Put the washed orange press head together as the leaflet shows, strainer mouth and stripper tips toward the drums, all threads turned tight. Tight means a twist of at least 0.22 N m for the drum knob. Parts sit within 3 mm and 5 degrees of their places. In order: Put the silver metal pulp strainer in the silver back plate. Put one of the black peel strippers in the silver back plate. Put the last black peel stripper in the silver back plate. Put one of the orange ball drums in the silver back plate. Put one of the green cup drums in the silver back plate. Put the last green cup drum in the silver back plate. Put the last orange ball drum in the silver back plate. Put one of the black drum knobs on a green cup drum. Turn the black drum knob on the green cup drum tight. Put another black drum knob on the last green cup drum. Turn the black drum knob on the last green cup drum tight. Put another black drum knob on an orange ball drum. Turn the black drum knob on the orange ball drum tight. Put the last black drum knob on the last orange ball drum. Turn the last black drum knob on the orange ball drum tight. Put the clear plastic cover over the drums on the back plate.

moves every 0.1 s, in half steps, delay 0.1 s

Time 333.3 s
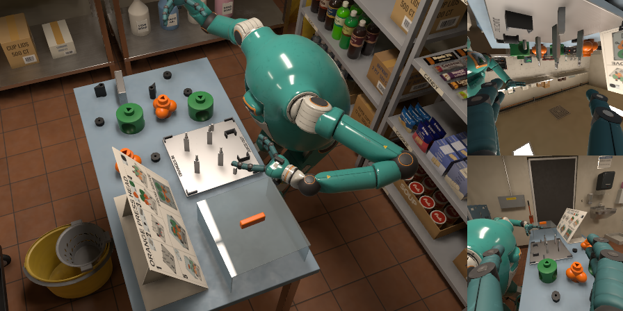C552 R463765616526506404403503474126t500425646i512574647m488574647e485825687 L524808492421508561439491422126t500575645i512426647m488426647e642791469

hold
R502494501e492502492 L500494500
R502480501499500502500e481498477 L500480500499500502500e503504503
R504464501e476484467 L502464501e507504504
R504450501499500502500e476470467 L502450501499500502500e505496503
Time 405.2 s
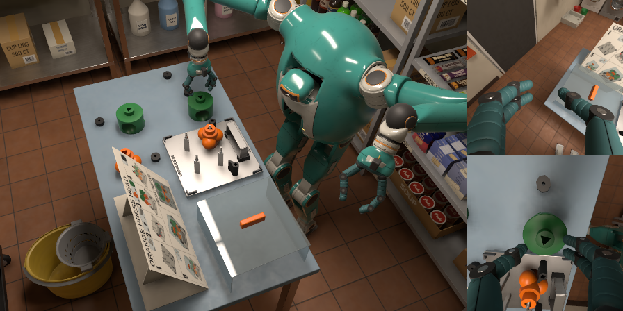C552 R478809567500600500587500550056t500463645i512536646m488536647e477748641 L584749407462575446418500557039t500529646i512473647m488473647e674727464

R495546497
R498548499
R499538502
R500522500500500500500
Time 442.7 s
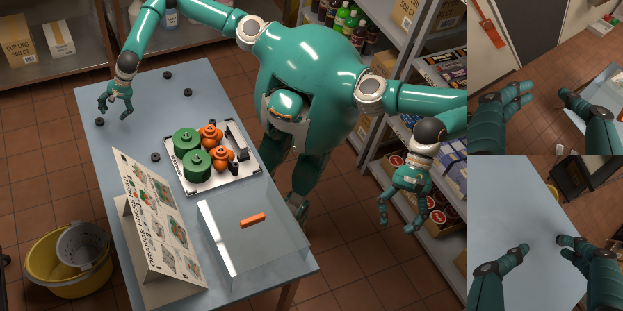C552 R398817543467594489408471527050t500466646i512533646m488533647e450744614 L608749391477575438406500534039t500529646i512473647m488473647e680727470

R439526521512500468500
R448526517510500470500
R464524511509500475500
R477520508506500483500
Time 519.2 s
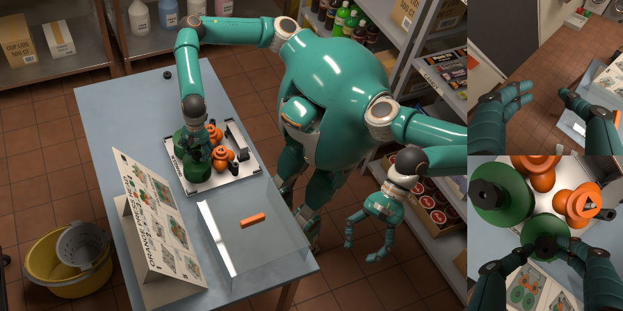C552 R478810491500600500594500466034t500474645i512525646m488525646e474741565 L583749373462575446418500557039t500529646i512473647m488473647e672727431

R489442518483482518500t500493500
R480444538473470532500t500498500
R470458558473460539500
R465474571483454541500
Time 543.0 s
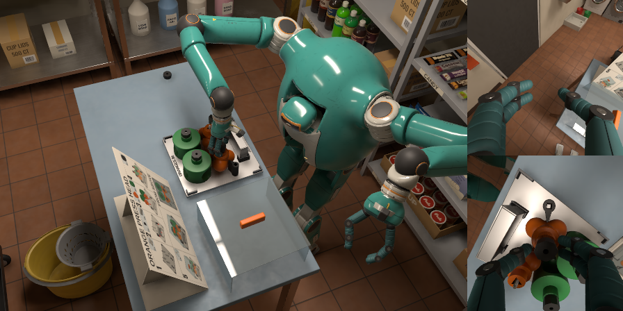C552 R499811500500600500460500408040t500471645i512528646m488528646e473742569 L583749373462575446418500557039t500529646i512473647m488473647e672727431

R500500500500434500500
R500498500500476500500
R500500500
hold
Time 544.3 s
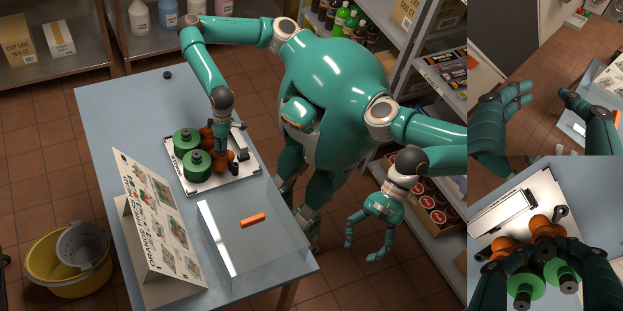C552 R499811500500600499492499400030t500475646i512521646m488523647e472743569 L583749373462575446418500557039t500529646i512473647m488473647e672727431

R500500500500566500500t500514495i500492497m500491497
R501500498499592502500i500492498m500489497e502488499
R501500498499606502500t500513496i500492498
R501500498500610500500
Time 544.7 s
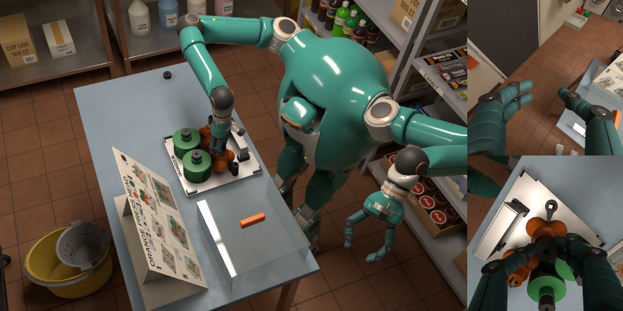C552 R499811500500600500448500414026t500478645i512520646m488523646e473742569 L583749374462575446418500557039t500529646i512473647m488473647e672727431

R500500500500610500500
R500500500500610500500e505486497
R500500500500610500500
R500500500500610500500
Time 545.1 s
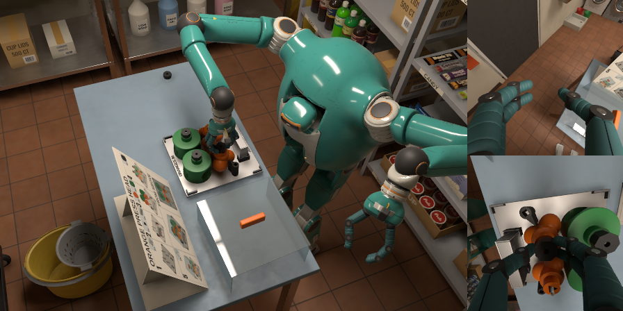C552 R499811500500600499402500479026t500479645i512520646m488523646e473740569 L583749373462575446418500557039t500529646i512473647m488473647e672727431

R500500500502608501500
R500500500502608501500e503486495
R502500501499610502500
R501500502499610502500
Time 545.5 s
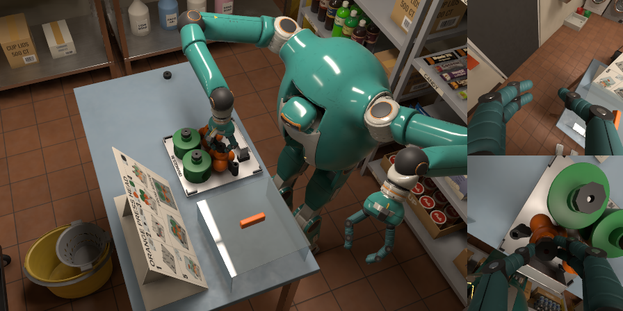C552 R499811499500600500417500556026t500479645i512521646m488523647e474738568 L583749373462575446418500557039t500529646i512473647m488473647e672727431

R501500502500610500500
R502500501500610500500e505486497
R502500501500608500500
R504500501500608500500
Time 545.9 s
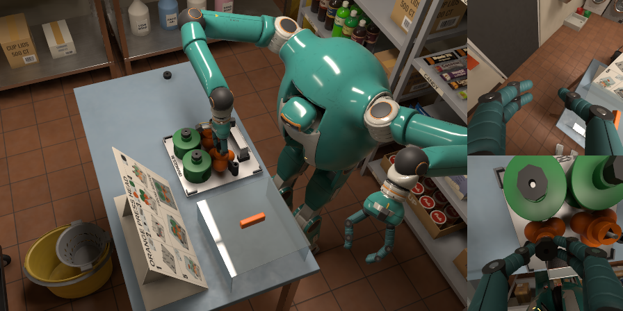C552 R499811499500600499484501599026t500479645i512521646m488523647e474735568 L583749373462575446418500557039t500529646i512473647m488473647e672727431

R504500501500610500500
R504500501502610501500e505484495
R504500501502608501500
R504500499500610500500
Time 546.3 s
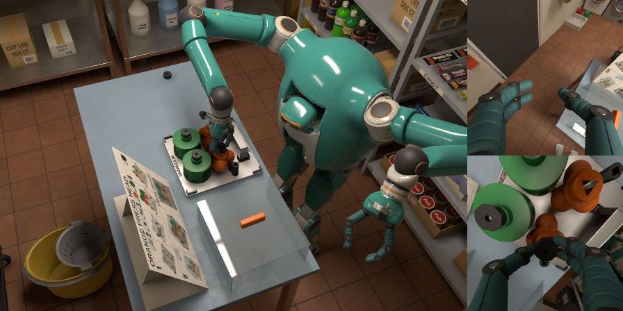C552 R499811500500600500561500579026t500479645i512520646m488523647e475733568 L583749373462575446418500557039t500529646i512473647m488473647e672727431

R504500499500608500500e507484498
R504500499500608500500
R504500499499610502500
R502500499499610502500
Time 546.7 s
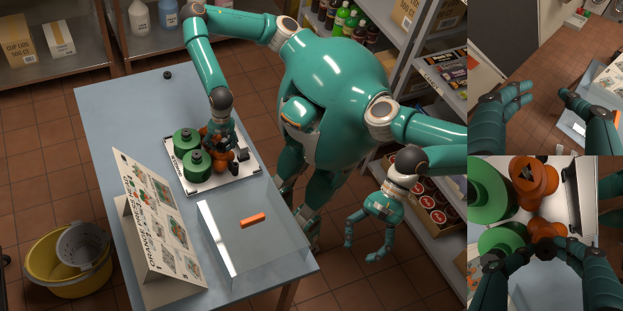C552 R499811500500600500599500510026t500478645i512520646m488523646e477729567 L583749374462575446418500557039t500529646i512473647m488473647e672727431

R502500499500608500500e506482493
R502500499500602500500
R502500499500564500500
hold
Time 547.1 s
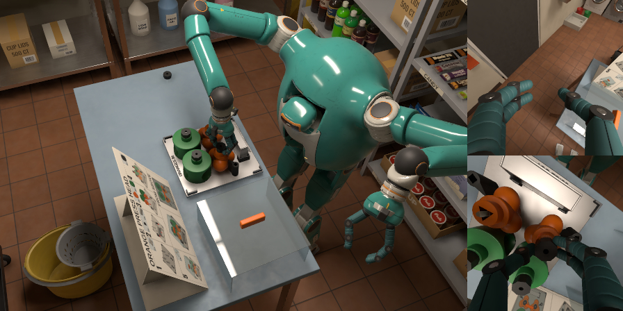C552 R499811500500600500577500436026t500478645i512520646m488523646e478726566 L583749374462575446418500557039t500529646i512473647m488473647e672727431

R501500498500504500500
hold
hold
R501500498500502500500t500509497i500494498m500492497
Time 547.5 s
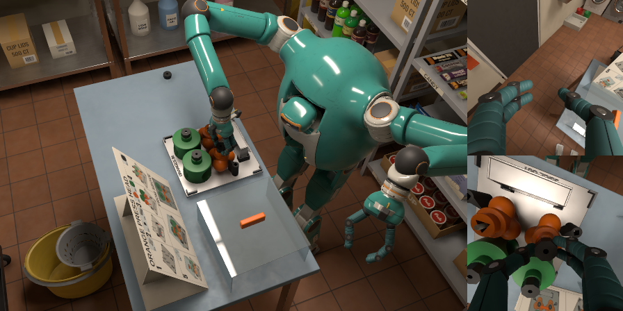C552 R499811500500600500570500428026t500478645i512520646m488523646e478725566 L583749374462575446418500557039t500529646i512473647m488473647e672727431

Rt500503499i500498499m500497499
Rt500499500i500501500m500501500
R501500498500496500500t500498500i500502500m500502500
R501500498500488500500t500497500i500504500m500504500
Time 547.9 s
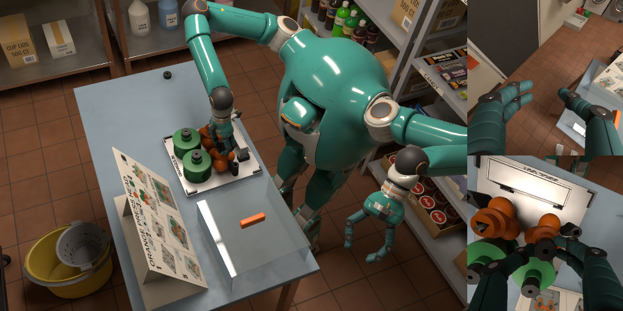C552 R499811500500600500569500428028t500477646i512521646m488523646e478725566 L583749373462575446418500557039t500529646i512473647m488473647e672727431

R500500500500474500500t500497500i500505500m500505500
R500500500500440500500t500495499i500506500
R500500500498408499500
R500502500499392498500t500497500
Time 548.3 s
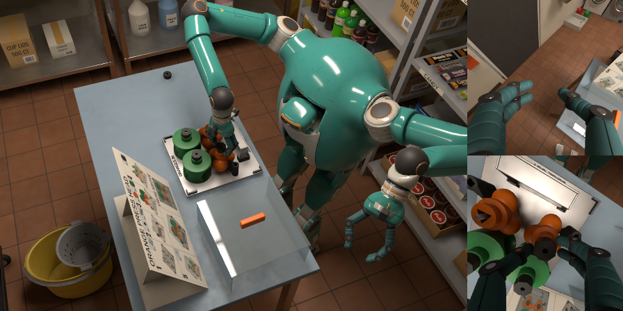C552 R499811500500600500584500446037t500473646i512525646m488528646e477727566 L583749373462575446418500557039t500529646i512473647m488473647e672727431

R498502499501388498500e496512501
R499500498500388500500
R501498498500388500500
R502500501500390500500t500501500i500501501
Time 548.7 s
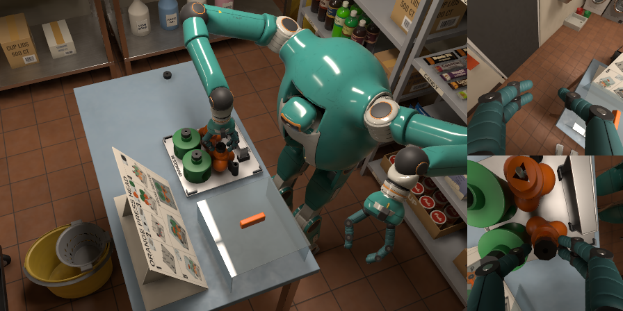C552 R499811500500600500597500525041t500470645i512528646m488529646e476730567 L583749373462575446418500557039t500529646i512473647m488473647e672727431

R500500500500388500500
R500500500501388498500e498510501
R501500498501388498500
R502500499498388499500
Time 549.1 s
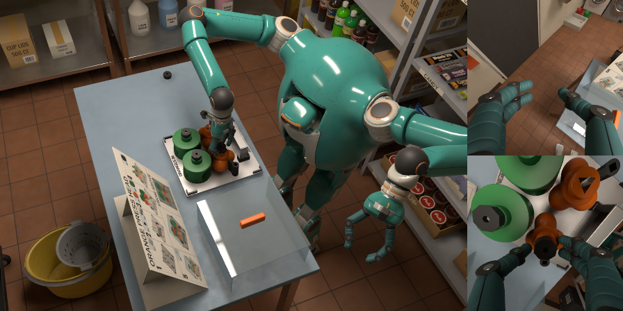C552 R499811500500600500547500588041t500470645i512529647m488529646e475733567 L583749373462575446418500557039t500529646i512473647m488473647e672727431

R502502501500390500500
R500500500500390500500e498510501
R500500500501388498500
R500500500501388498500
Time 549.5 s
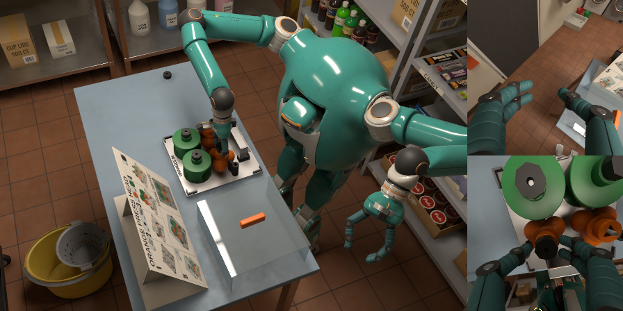C552 R499811500500600500467500594041t500471645i512529647m488529646e474736568 L583749373462575446418500557039t500529646i512473647m488473647e672727431

R502502501501388498500e496510501
R500500500500388500500
R499500502500388500500
R499498502499390498500
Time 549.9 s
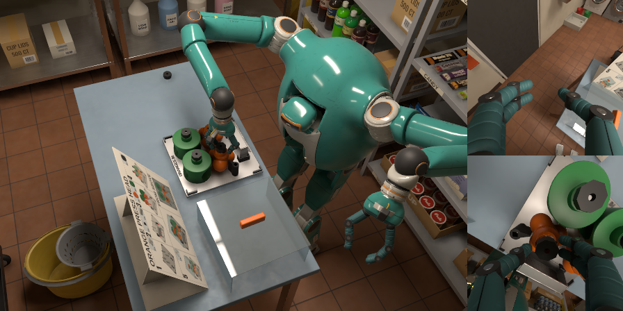C552 R500812500500600500408500538041t500471645i512529647m488529646e474738568 L583749373462575446418500557039t500529646i512473647m488473647e672727431

R500500500501388498500e499506504
R500500500500388500500
R500500500500388500500
R499502502501390498500
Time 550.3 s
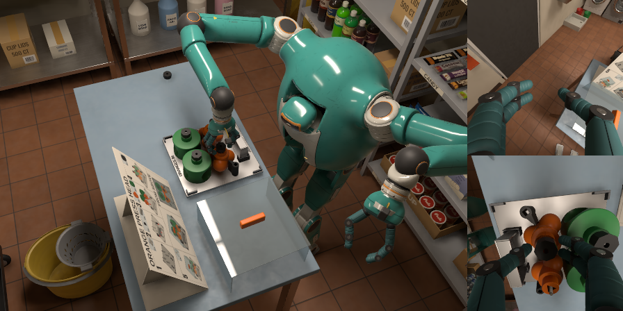C552 R499811500499600500410499457041t500471645i512529647m488529646e473740569 L583749374462575446418500557039t500529646i512473647m488473647e672727431

R500500500501390498500e498506501
R500500500500388500500
R500500500500396500500
R500500500500434500500
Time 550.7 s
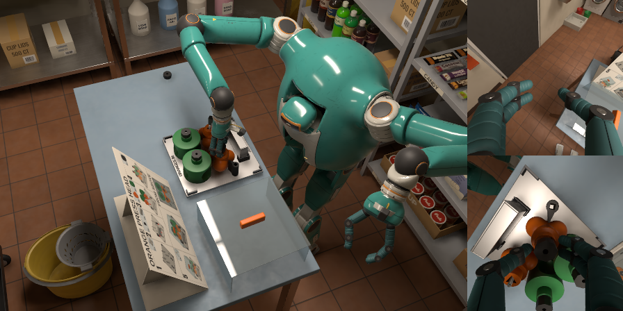C552 R499811500500600500470500405041t500471645i512529647m488529646e473742569 L583749373462575446418500557039t500529646i512473647m488473647e672727431

R500500500500476500500
hold
hold
hold
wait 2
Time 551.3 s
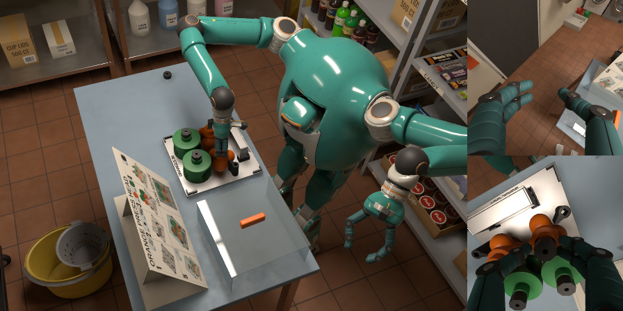C552 R499811500499600500499500400041t500471645i512529647m488529646e472743569 L583749373462575446418500557039t500529646i512473647m488473647e672727431

hold
R500500500500502500500t500508500i500491500m500492500
R500500500500504500500t500512500i500487500m500488500
R500500500500506500500t500511500
R500500500500506500500t500506498i500495498m500496499
R500500500500506500500t500517492i500490495m500488495
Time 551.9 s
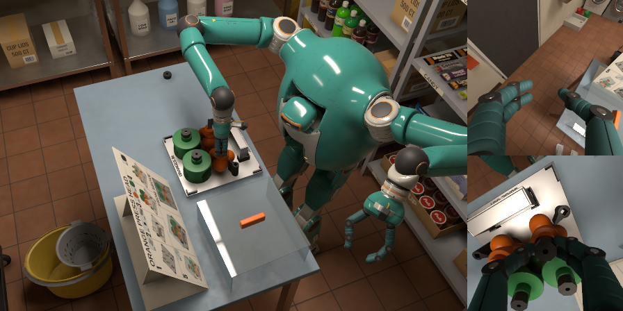C552 R499811500499600500496500400028t500477646i512520648m488523647e473743569 L583749373462575446418500557039t500529646i512473647m488473647e672727431

R500500500500508500500t500524488i500484492m500481492
R501500498500518500500t500519491i500488495m500485494
R501498498500534500500t500521492i500486495m500483494
R502498499500564500500e502488499
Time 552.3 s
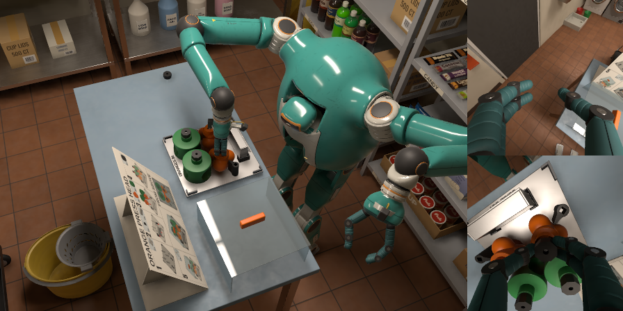C552 R499812500500600500488500401025t500478645i512519646m488522646e472743569 L583749373462575446418500557039t500529646i512473647m488473647e672727431

R502498499500592500500
R502498499500604500500
R502498501500606500500t500523490i500484494m500480493
R502498501499606502500t500526488i500481493m500478492e502486499
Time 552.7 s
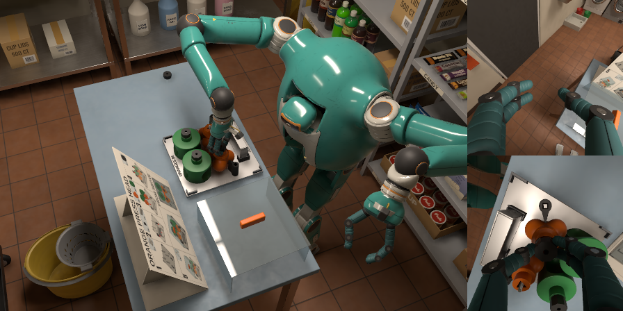C552 R500812500500600500434500425025t500479645i512519646m488522646e473742569 L583749373462575446418500557039t500529646i512473647m488473647e672727431

R502498501499606502500t500528486i500479492m500475491
R502498501500606500500
R502498501500608500500e502488499
R502498501500608500500t500527487m500475490
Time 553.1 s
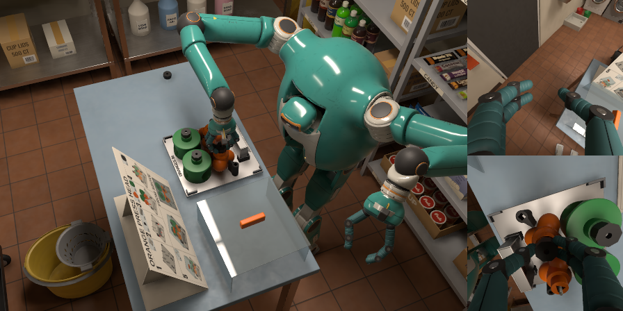C552 R500812500500600499400500494024t500480645i512520646m488523646e473740568 L583749373462575446418500557039t500529646i512473647m488473647e672727431

R502498501500606500500
R502498501500606500500e505486497
R504498501502606501500
R504498501500606500500
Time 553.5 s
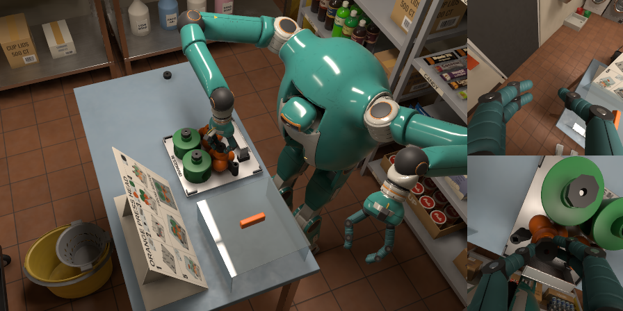C552 R499812499500600499426500567024t500480645i512520646m488522646e474737568 L583749373462575446418500557039t500529646i512473647m488473647e672727431

R503498503500606500500
R503498503500606500500e504486499
R506498502500606500500
R506498502500606500500
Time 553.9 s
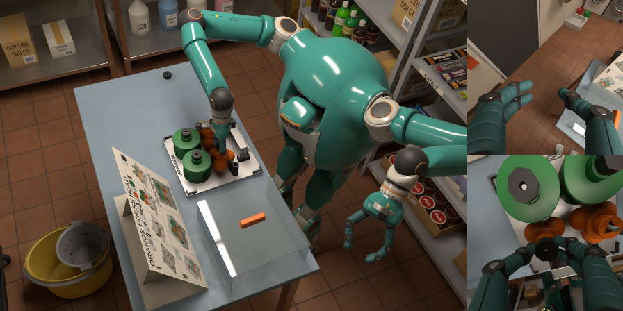C552 R499812499500600500496500600025t500479645i512520646m488522646e475735568 L582749373462575446418500557039t500529646i512473647m488473647e672727431

R506498502500606500500
R506498502500606500500e505484495
R506498500500606500500
R506498500500606500500
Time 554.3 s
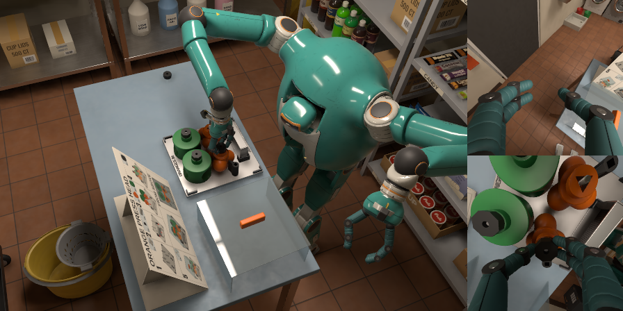C552 R499812500500600500568500573024t500479645i512520646m488522646e475732567 L582749373462575446418500557039t500529646i512473647m488473647e672727431

R506498500500602500500
R506498500500582500500e507484496
R505498497500560500500
R505498497500550500500
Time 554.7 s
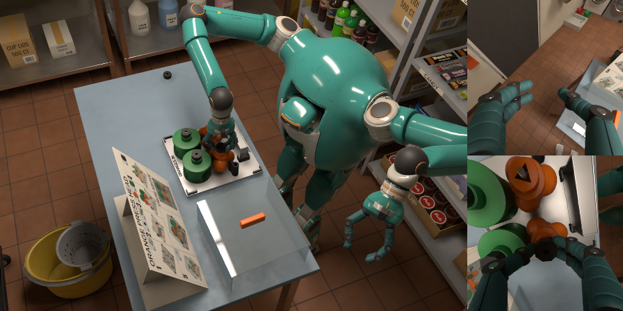C552 R499812500500600500599500511024t500479645i512519646m488522646e476730567 L583749374462575446418500557039t500529646i512473647m488473647e672727431

R505498497500546500500
R505498497498530501500
hold
hold
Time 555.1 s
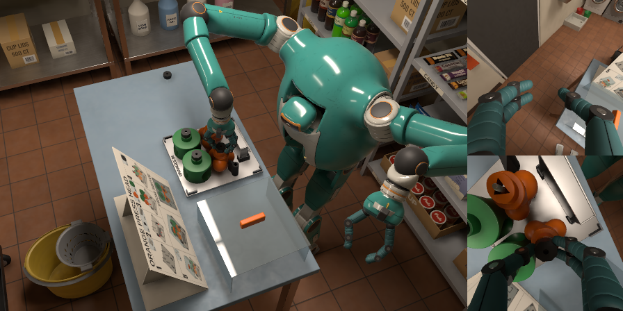C552 R499812500500600500598500481024t500479645i512519646m488521646e477728567 L583749373462575446418500557039t500529646i512473647m488473647e672727431

hold
R503500497t500515494i500489496m500488496
Rt500499500i500499500m500499500
R503500497500502500500t500499500i500502500m500501500
R503498497t500498500i500503500m500503500
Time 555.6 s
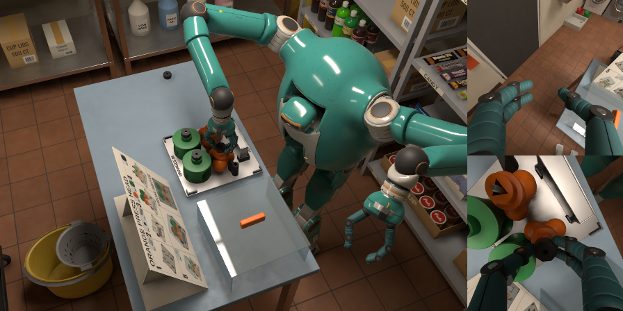C552 R499812500500600500598500481027t500476645i512519646m488522646e477728567 L583749374462575446418500557039t500529646i512473647m488473647e672727431

Rt500498500i500505500m500504500
R500492500t500494500i500510500m500508500
R499470502498498501500t500490500i500511500m500509500
R494448507493494504500
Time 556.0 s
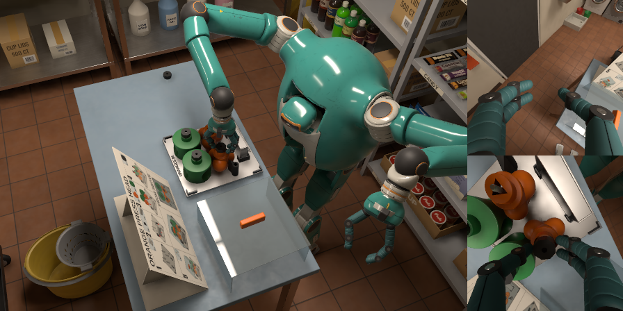C552 R499810500500600500598500480038t500471645i512527646m488527646e477728567 L583749373462575446418500557039t500529646i512473647m488473647e672727431

R470442529484480514500t500496500
R444448556479464524500
R428468576482454528500
R422490585492450529500e512504627
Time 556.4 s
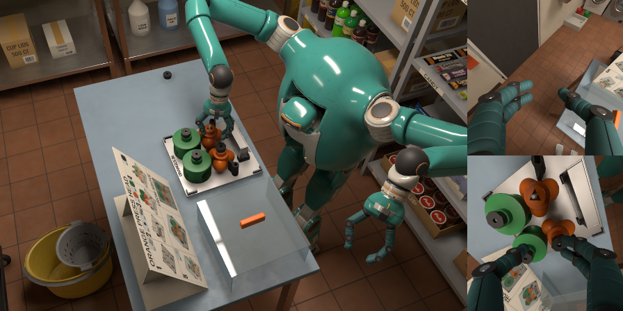C552 R491799508488598486599512498050t500465645i512533646m488532646e478723582 L583749373462575446418500557039t500529646i512473647m488473647e672727431

R425506588503446530500
R429510589509444529500
R433516590518442527500
R437518591522442526500
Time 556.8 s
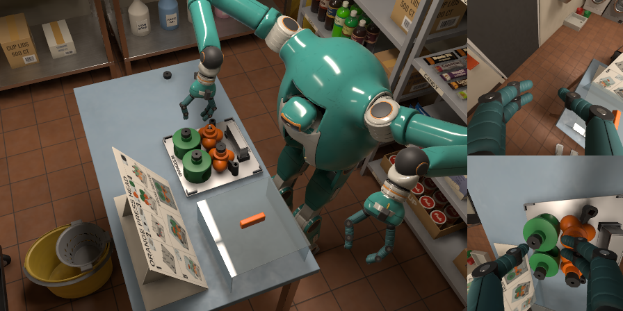C552 R475800527474595481587532537050t500466645i512533646m488533646e481726608 L583749373462575446418500558039t500529646i512473647m488473647e672727431

R443520591525442523500
R448522590527444522500
R450522588530444520500
R454522589532444519500
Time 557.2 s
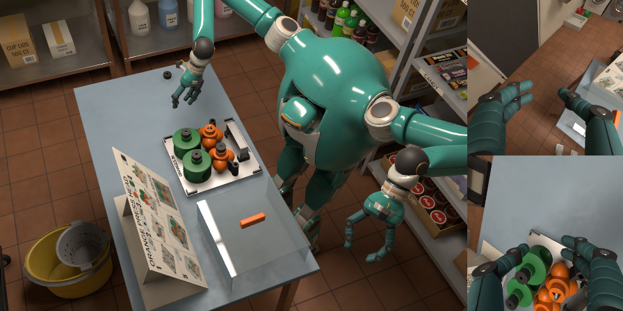C552 R462804547465592486557534575050t500466645i512533646m488533646e489731626 L583749373462575446418500557039t500529646i512473647m488473647e672727431

R455524592535444517500
R459526593536444513500
R463526596537444510500
R464526598538446506500
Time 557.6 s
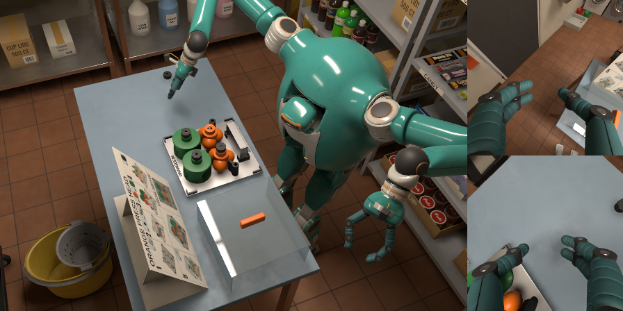C552 R452810567459591493517515597050t500466645i512533646m488533646e498734638 L583749373462575446418500557039t500529646i512473647m488473647e672727431

R465528602537446499500
R466530605536446491500e538508530
R470532608530448479500e527510522
R474534607525450469500e513508512
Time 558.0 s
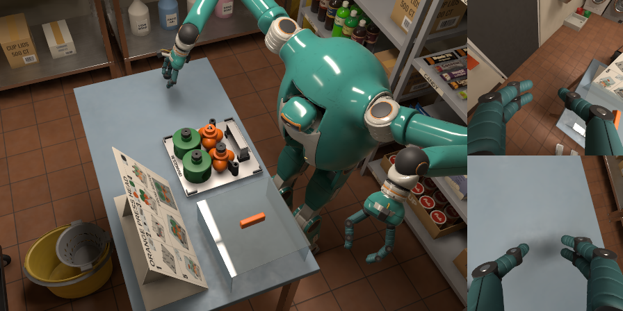C552 R445816590463593502477489597050t500466645i512533646m488533646e507736646 L583749373462575446418500557039t500529646i512473647m488473647e672727431

R479534602515454460500
R483534589505462456500
R489534565500472461500
R492528539497480470500
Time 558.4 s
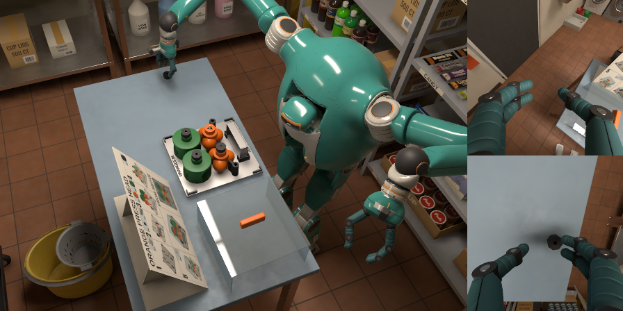C552 R442824611490600502446493584050t500466645i512533646m488533646e507737646 L583749373462575446418500557039t500529646i512473647m488473647e672727431

R497514518498490485500
R500504506499496496500
hold
hold
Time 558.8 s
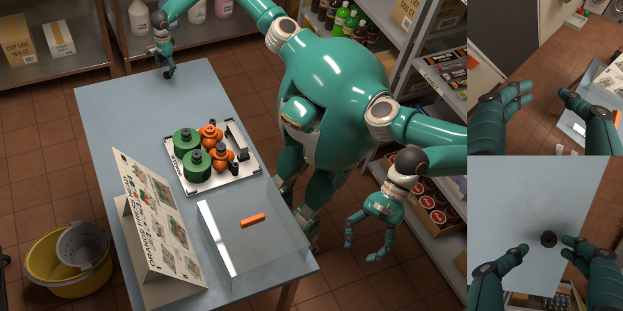C552 R441827615500600500440500580050t500466645i512533646m488533646e503737643 L583749373462575446418500557039t500529646i512473647m488473647e672727431

R497522505500496500500
R495544511499492502500
R497548510
R499538502
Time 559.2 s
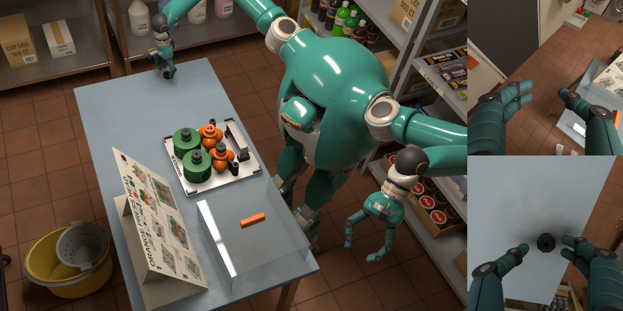C552 R441833616500600500437500578050t500466645i512533646m488533646e501737641 L583749373462575446418500557039t500529646i512473647m488473647e672727431

R500522500500500500500
hold
hold
hold
Rt500508500i500492500m500492500
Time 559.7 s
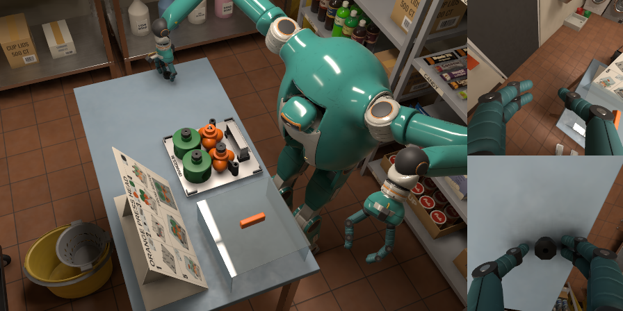C552 R441837616500600500437500578050t500466645i512533646m488533646e499738640 L583749373462575446418500557039t500529646i512473647m488473647e672727431

Rt500512500i500488500m500488500
Rt500512500i500488500m500488500
Rt500502500i500499500m500499500
Rt500507498i500496499m500495499
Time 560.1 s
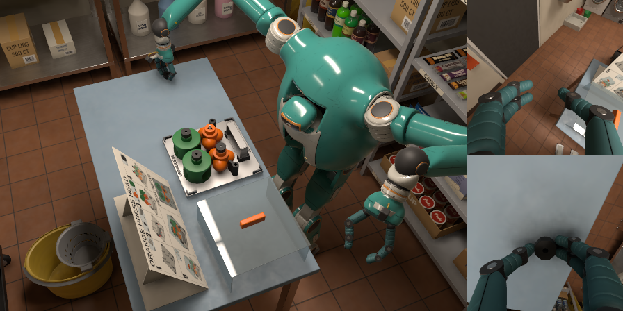C552 R441837616500600500437500578030t500476646i512522646m488523647e499738640 L583749373462575446418500557039t500529646i512473647m488473647e672727431

Rt500512495i500492497m500491497
Rt500516494i500488496m500487496
Rt500513495m500487496
R501490498501500502500t500509498i500494499m500490497
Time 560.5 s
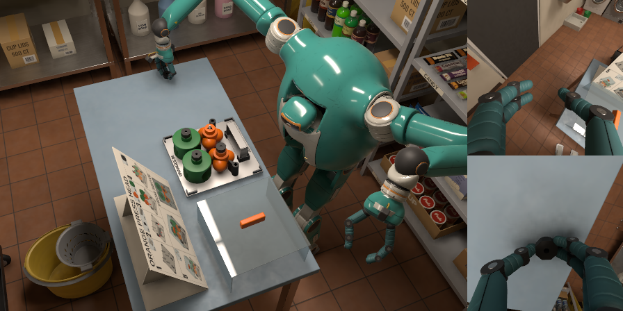C552 R441837616500600500437500578026t500479644i512521645m488523646e499738640 L583749373462575446418500557039t500529646i512473647m488473647e672727431

R501470498502498509500
R503456490504496518500
R504450478507494529500
R505452464510490534500
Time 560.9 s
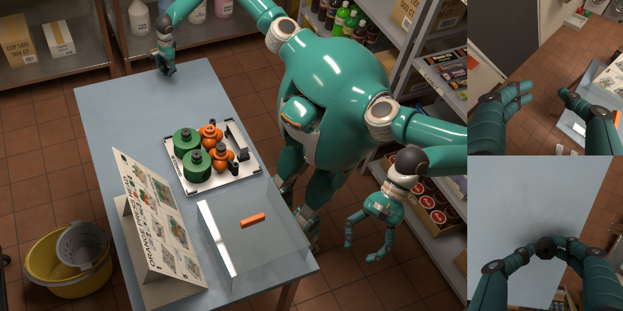C552 R441830615490599502436492577026t500478645i512520646m488523646e504737643 L583749373462575446418500557039t500529646i512473647m488473647e672727431

R506456452509488536500
R508458438507486535500e523504514
R512460424504482534500e513506507
R517462411503478528500e495502497
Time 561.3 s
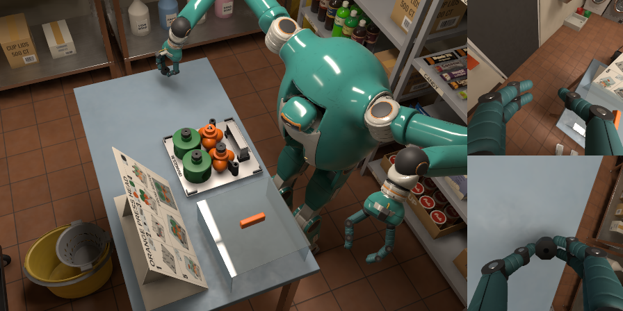C552 R442820604464593507434470569026t500478645i512520646m488523646e511737648 L583749373462575446418500557039t500529646i512473647m488473647e672727431

R521464402501476519500
R526468399500474508500
R532472401501472498500
R537474400500470492500
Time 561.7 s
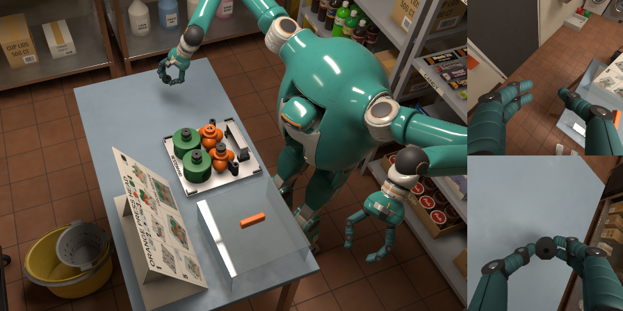C552 R447812582453588500427461556026t500478645i512520646m488523646e508736646 L583749373462575446418500557039t500529646i512473647m488473647e672727431

R540476401501470488500
R546476403502472486500
R552478404502472484500
R557480407503470482500e454482438
